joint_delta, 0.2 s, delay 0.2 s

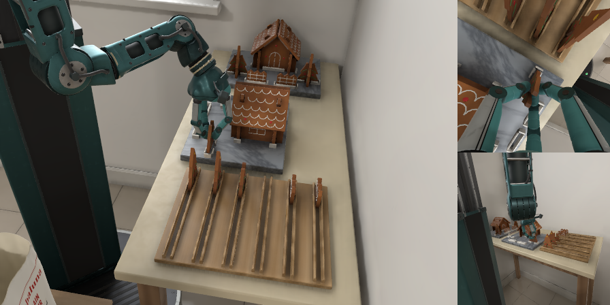R joints -99 0 97 -40 -77 -131, 120 325 63, 18 -10 -98, -66 -75 -5, 4, tips 0 -14 153, 7 4 150, -7 4 150. Torso joints 756. Base. Camera 823 -107 658, -64 45 -62, 54 84 5

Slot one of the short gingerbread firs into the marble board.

R500500476496518515497t500519490i484491489m517491488 B500500500
